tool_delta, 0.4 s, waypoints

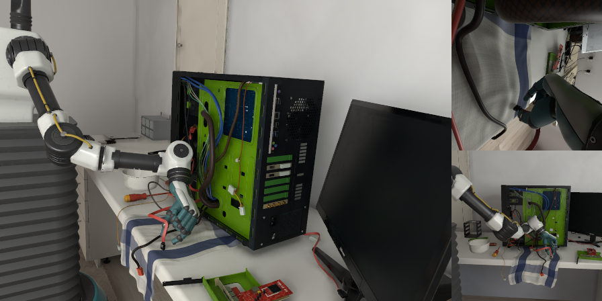R -118 414 814, -46 77 -43, 85 25 -47, 11, tips 15 28 124, 16 65 125, 7 43 74, -10 40 66, -22 39 59. Camera 1188, 1 21 98, 100 -6 0

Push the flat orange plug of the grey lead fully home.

R495497512504494506499t500501500i500500500m500500500r500500499l500501499
